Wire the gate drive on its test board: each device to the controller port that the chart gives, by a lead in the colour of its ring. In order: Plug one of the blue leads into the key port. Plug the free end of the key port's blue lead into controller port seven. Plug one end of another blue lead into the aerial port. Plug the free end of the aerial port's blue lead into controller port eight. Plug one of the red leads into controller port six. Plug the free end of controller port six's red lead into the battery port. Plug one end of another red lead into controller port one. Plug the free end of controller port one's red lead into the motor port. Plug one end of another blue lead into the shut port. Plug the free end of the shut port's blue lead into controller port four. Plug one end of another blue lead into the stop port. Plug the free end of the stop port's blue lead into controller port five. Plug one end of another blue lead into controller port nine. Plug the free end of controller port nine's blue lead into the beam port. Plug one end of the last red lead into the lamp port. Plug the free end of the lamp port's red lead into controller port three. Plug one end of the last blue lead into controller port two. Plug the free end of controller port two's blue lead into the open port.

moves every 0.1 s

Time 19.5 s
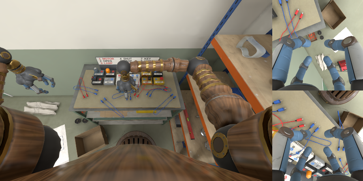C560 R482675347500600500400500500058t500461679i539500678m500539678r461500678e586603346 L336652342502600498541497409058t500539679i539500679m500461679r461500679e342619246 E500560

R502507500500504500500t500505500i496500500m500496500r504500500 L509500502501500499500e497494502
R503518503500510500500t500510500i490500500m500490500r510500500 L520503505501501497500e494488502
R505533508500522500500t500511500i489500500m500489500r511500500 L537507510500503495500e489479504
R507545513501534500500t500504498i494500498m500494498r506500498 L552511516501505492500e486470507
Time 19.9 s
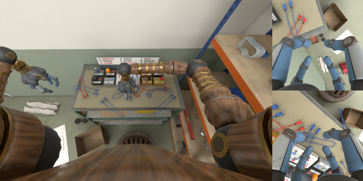C560 R483684349501600499402501517042t500470679i531500679m500531679r469500679e587609344 L345654345506600498539496408058t500539679i539500679m500461679r461500679e340614247 E500560

R508551514501539501500t500517491i475500487m500475487r525500487 L561514519501506489500e486468512
R507548513501538501500t500501501i498500501m500498501r502500501 L564515519502507486500e495486518
R506537509501528500500t500511495i484500492m500484492r516500492 L565515519503508483500e507513521
R504524505501516500500t500520488i473500481m500473481r527500481 L566515519504509482500e516530523
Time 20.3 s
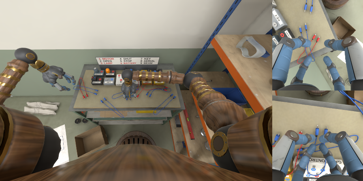C560 R485704354500600499423501564022t500478676i519500675m500519675r481500675e587623335 L372661353524597498528491405058t500539679i539500679m500461679r461500679e337608253 E500560

R502511502t500495503i508500504m500508504r492500504 L566516519504509482500e520535523
Rm500516510 L566516520505508482500e522534523
L567516520505508483500e523533522
L567516520506508483500e525533522
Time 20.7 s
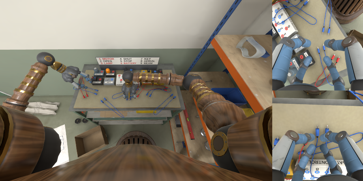C560 R485707355500600500427500568030t500475679i525500678m500524678r475500678e587625334 L401668363548588499513491401058t500539679i539500679m500461679r461500679e346622262 E500560

R501500499i502500501r498500501 L566516520506507484500e527533522
L565516520506506485500e529531522
L563515518505505487500e529527521
L557513516505503490500
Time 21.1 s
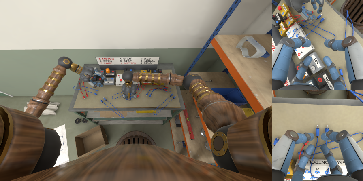C560 R485707355500600500427500568033t500473679i527500679m500526679r473500679e587625334 L429675371566575499502497400058t500539679i539500679m500461679r461500679e357635271 E500560

L543509512504502494500e526522515
L526506507502501497500
L512502502
L504500500
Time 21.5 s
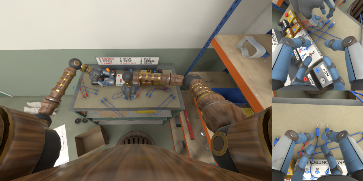C560 R485707355500600500427500568034t500473679i527500679m500526679r473500679e586625334 L442678375570571499500500400058t500539679i539500679m500461679r461500679e364641275 E500560

hold
hold
hold
hold
hold
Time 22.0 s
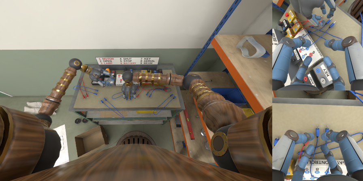C560 R485707355500600500427500568034t500473679i527500679m500526679r473500679e587625334 L442678375570571500500500400058t500539679i539500679m500461679r461500679e365641275 E500560

L501499499
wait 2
R501502495
R502507491500501500500
R502515486
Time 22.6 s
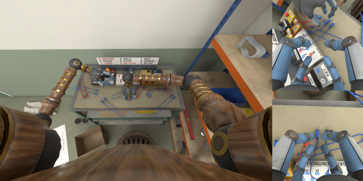C560 R485709353500600500427500568034t500473679i527500679m500526679r473500679e587626333 L442678376570571500500500400058t500539679i539500679m500461679r461500679e365641275 E500560

R501522482
R501527485
R501527491e497510493
R501518496e497505497
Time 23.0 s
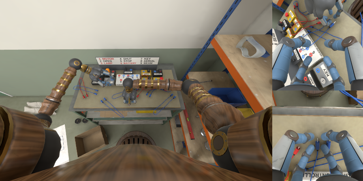C560 R485720348500600500427500569034t500473679i527500679m500526679r473500679e586632329 L442678376570571500500500400058t500539679i539500679m500461679r461500679e365641276 E500560

R501509498e498503498
Re499501499
R501503499
Rm500501500
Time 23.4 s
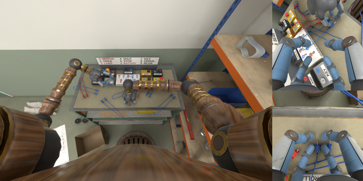C560 R485721348500600500427500569033t500474679i527500679m500526679r473500679e586632329 L442678376570571500500500400058t500539679i539500679m500461679r461500679e365641276 E500560

hold
Rt500502500i498500500m500498500r502500500
R501502499t500508500i492500500m500492500r508500500
Rt500504500i497500500m500497500r503500500
Rt500504498i493500497m500494497r507500497
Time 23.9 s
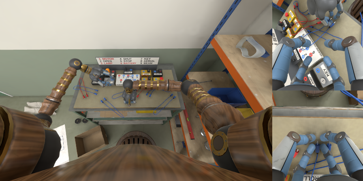C560 R485721348500600500427500569023t500479679i522500679m500522679r478500679e586632329 L442678376570571500500500400058t500539679i539500679m500461679r461500679e365641276 E500560

Rt500507496i489500494m500489494r511500494
R501501499t500509496i487500493m500486493r514500493
Rt500506497
Ri496500498m497491496r509503496
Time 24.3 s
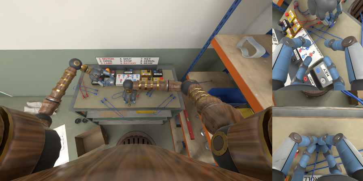C560 R485722347500600500427500569010t500487674i511500672m504516675r484496675e586633328 L442678376570571500500500400058t500539679i539500679m500461679r461500679e365641275 E500560

hold
hold
hold
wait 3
R500494499 L502499499
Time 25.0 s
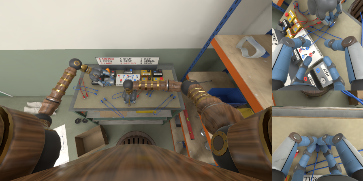C560 R485722347500600500427500569009t500487674i511500672m504515676r484496676e586633328 L442678376570571500500500400058t500539679i539500679m500461679r461500679e365641275 E500560

R501487499500499501500
R501471501501489506500
R500456503502477512500e528477508 L501499499
R497455507503469516500e534473507
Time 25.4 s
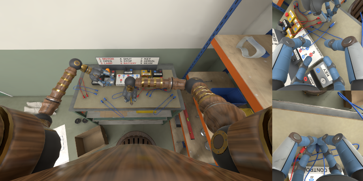C560 R485710348491600501417492555009t500487674i511500672m504515676r484496676e593627330 L442678376570571500500500400058t500539679i539500679m500461679r461500679e365641276 E500560

R494462512505464518500e532476503
R490472516508464519500e527482500
R487481519511466519500e521487498
R486487520512468518500
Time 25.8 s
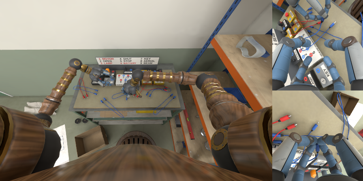C560 R479697355465594500406465504009t500487674i511500672m504515676r484496676e604619331 L442678376570571500500500400058t500539679i539500679m500461679r461500679e365641276 E500560

R486492521513471516500
R487497521514474516500e507491502
R486498521515476516500e504493503
R486499522516479514500e500501500
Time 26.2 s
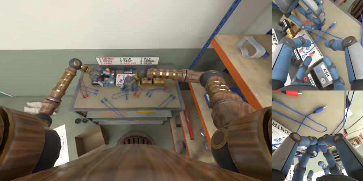C560 R472695364444583500424449460009t500487674i511500672m504515676r484496676e608615332 L442678376570571500500500400058t500539679i539500679m500461679r461500679e365641276 E500560

R485500522515481513500
R485500521514483512500
R487500518512487510500
R491501513508492507500
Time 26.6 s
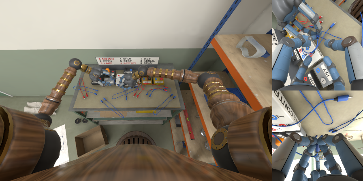C560 R464694374431573499447449432009t500487674i511500672m504515676r484496676e605618331 L442678376570571500500500400058t500539679i539500679m500461679r461500679e365641275 E500560

R496500506
hold
hold
R501500498501500500500
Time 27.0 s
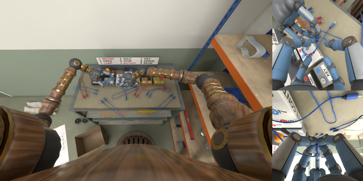C560 R463695375429571499450450430009t500487674i511500672m504515676r484496676e604619331 L442678376570571500500500400058t500539679i539500679m500461679r461500679e365641275 E500560

hold
R501499499
hold
hold
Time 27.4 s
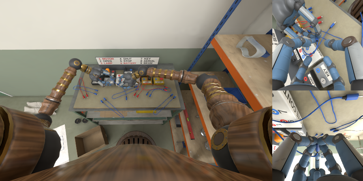C560 R463695375429571500450450429009t500487674i511500672m504515676r484496676e604619331 L442678376570571500500500400058t500539679i539500679m500461679r461500679e365641275 E500560

L506502498501500500500
L511507498501499500500
L520515497502498502500
L527521496503497503500
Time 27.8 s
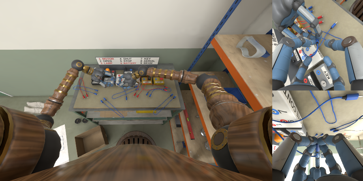C560 R463695375429571500450450429009t500487674i511500672m504515676r484496676e604619331 L446681375570572502501502400058t500539679i539500679m500461679r461500679e367644274 E500560

L528524497503497502500
L525522498502498501500
L516515499501499501500
L508507500
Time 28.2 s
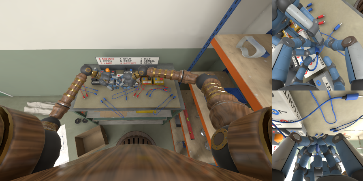C560 R463695375429571500450450429009t500487674i511500672m504515676r484496676e604619331 L456691375568573506504505400058t500539679i539500679m500461679r461500679e373649273 E500560

L503502499
hold
hold
L501499499
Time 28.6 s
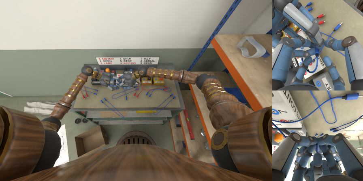C560 R463695375429571500450450429009t500487674i511500672m504515676r484496676e604619331 L457691375568573506504505400058t500539679i539500679m500461679r461500679e374650273 E500560

Li488500501r512500501
Li489500501r511500501
Li489500501r511500501
Li489500500r511500500
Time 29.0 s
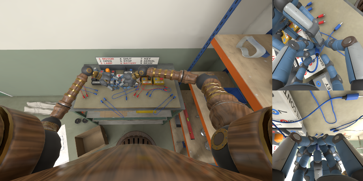C560 R463695375429571500450450429009t500487674i511500672m504515676r484496676e604619331 L457691375568573506504505400058t500539679i528500681m500461679r472500681e374650273 E500560

Li489500500r511500500
Li489500499r511500499
Li489500498r511500498
hold
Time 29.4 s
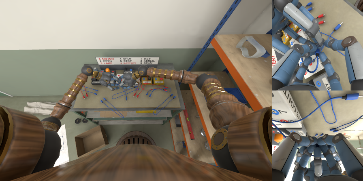C560 R463695375429571500450450429009t500487674i511500672m504515676r484496676e604619331 L457691375568573506504505400058t500539679i516500680m500461679r485500680e374650273 E500560

Li494500498
Li491500496r504500498
Li488500495r506500497
Li486500493r509500496
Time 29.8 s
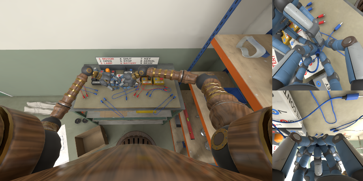C560 R463695375429571500450450429009t500487674i510500672m504515676r484496676e604619331 L457691375568573506504505400058t500539679i514500680m500461679r485500680e374650273 E500560

Li485500492r511500494
Li485500490r513500492
Lr516500491
hold
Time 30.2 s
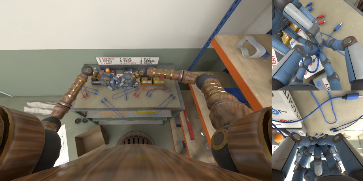C560 R463695375429571500450450429009t500487674i510500672m504515676r484496676e604619331 L457691375568573506504505400058t500539679i514500680m500461679r486500680e374650273 E500560

L500499498
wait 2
L500499499
hold
R501499499t500499500i500501500m496494496r506504496
Rt500494502i507500503m496501499r499504499
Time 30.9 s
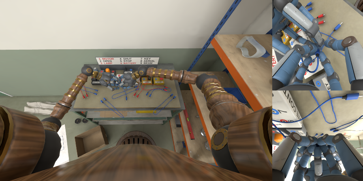C560 R463695375429571500450450429010t500486674i511500672m503516676r484496676e604619331 L457692375568573506504505400058t500539679i514500680m500461679r486500680e374650273 E500560

Rt500489504i514500506m497509502r492504502
Rt500488504i515500506m497510503r490503503
Rt500492503m497510503r490503503
Rm499506502r494501502
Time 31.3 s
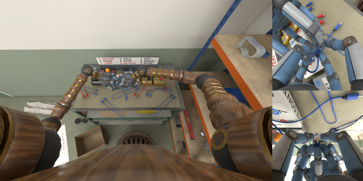C560 R463695375429571500450450429033t500474678i525500678m500526678r474500678e604619331 L456691375568573506504505400058t500539679i514500679m500461679r486500680e373650273 E500560

Rm500502501
R502500499
R507499499
R514496498e509497497
R518491498r500499500e513494496
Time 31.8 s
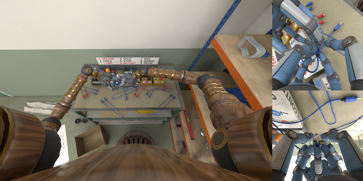C560 R466694375429571500450450429035t500473679i526500679m500527679r473501679e606619330 L457692375568573506504505400059t500539679i514500679m500461679r486500680e374650272 E500560

R518487499e514493496
R518485498e514493497
R517484498e514492497
R513487498
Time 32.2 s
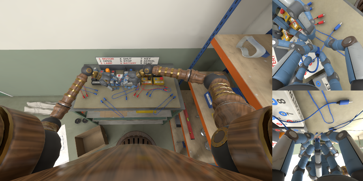C560 R473688375429571500450450429035t500473679i526500679m500527679r473500679e613615328 L456691375568573506504505400059t500539679i514500679m500461679r486500680e373650273 E500560

R506493499
hold
hold
hold
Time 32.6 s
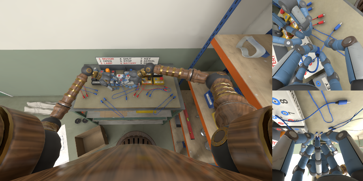C560 R475687375429571500450450429035t500473679i526500679m500527679r473500679e615614328 L456692375568573506504505400059t500539679i514500679m500461679r486500680e373650273 E500560

hold
Lt500486500i497500499m500512500r502500499
Lt500486503i496500499m500511501r504500498
Lt500486503i494500498m500511501r506500498
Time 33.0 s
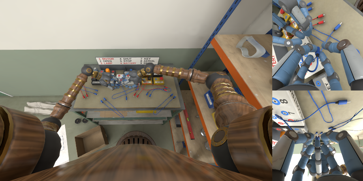C560 R475687375429571500450450429035t500473679i526500679m500527679r473500679e615614328 L456692375568573506504505400038t500527681i515500680m500469680r485500680e373650273 E500560

Lt500483499i491500496m500511500r508501496
Li488500495m500511500r510501495
Li487500493m500511499r512501493
Lt500495498i485500491m500511498r514500492
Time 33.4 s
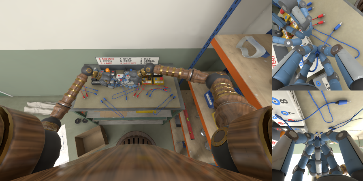C560 R475687375429571500450450429035t500473679i526500679m500527679r473500679e615614327 L456692375568573506504505400013t500515680i514499680m500482680r486500680e373650273 E500560

hold
hold
Lt500490495i486501493m500512493
Lt500482489i474501484m500524485r525501484
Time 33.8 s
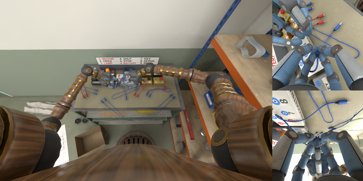C560 R475687375429571500450450429035t500473679i526500679m500527679r473500679e615614328 L456692375568573506504505400009t500513680i514499680m500485680r486499680e373650273 E500560

Lt500475483i465501475m500532476r534501475
Lt500476484m500531478
Lt500477485
Li466501476r533501477
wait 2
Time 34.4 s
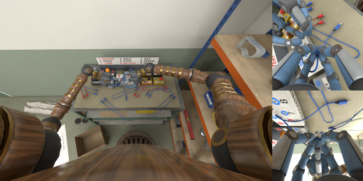C560 R475687375429571500450450429035t500473679i526500679m500527679r473500679e615614327 L456692375568573506504505400007t500512679i513499680m500486679r487499679e373650273 E500560

R508497494500500496500 L504492503498497503500e495492513
R515495489500500490500 L507485508495494507500e493485525
R520494486500500482500e498477513 L511485517492490513500
R522493484500500477500e490473519 L515490525490485517500
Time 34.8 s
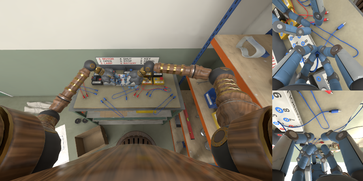C560 R482686371444583500441460429035t500473679i526500679m500527679r473500679e616608331 L459687381556583506516496401007t500512679i513499680m500486679r487499679e371644282 E500560

R523493484500500474500e483464526 L518492529489483519500
R523493485500499473500e475459530 L518494529490481520500
R522493485499499474500e471461528 L518496527492480521500
R521493484499500475500e467464526 L518499526493479521500
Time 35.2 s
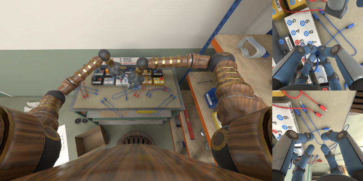C560 R493684364479598500431485429035t500473679i526500679m500527679r473500679e608592341 L466686393527596504545491411007t500512679i513499680m500486679r487499679e378632308 E500560

R519494485500500479500 L517507526495479521500
R516495488500499485500 L516520525497479522500e542470552
R513496490500499489500 L514527522499480520500e544474545
R508497494500500494500 L508525515500487513500e534489525
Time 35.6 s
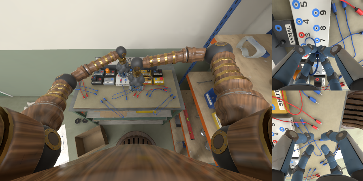C560 R499682360499600500430500429035t500473679i526500679m500527679r473500679e600582346 L471695404497600502570504429007t500512679i513499680m500486679r487499679e395620329 E500560

L502522504e517502507
R500499498 L498512499
hold
hold
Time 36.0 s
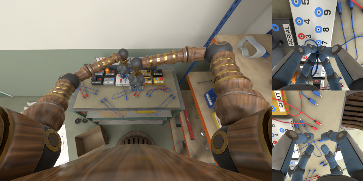C560 R500682360500600500429500429035t500473679i526500679m500527679r473500679e599581347 L471699405495600502571505430007t500512679i513499680m500486679r487499679e399621331 E500560

hold
L501500499
hold
L497498499
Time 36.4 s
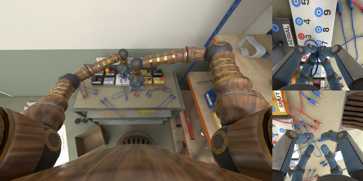C560 R500682360500600500429500429035t500473679i526500679m500527679r473500679e599582347 L471700405495600502571505430007t500512679i513499680m500486679r487499679e399621331 E500560

L491495499
L479490500
L466486501
L455487501e474493491
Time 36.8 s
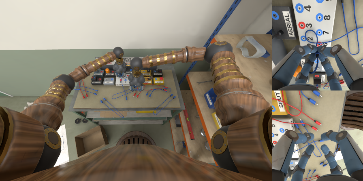C560 R500682360500600500429500429035t500473679i526500679m500527679r473500679e599582347 L459695406495600503571505430007t500512679i513499680m500486679r487499679e393620328 E500560

L449493501e472493488
L449502502e476497487
L452510502e482500487
L462512501e488501490
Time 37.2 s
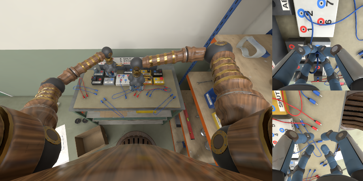C560 R500682360500600500429500429035t500473679i526500679m500527679r473500679e599582347 L438698407495600502571505430007t500512679i513499680m500486679r487499679e381619321 E500560

L476509500
L489505499
L496501499
hold
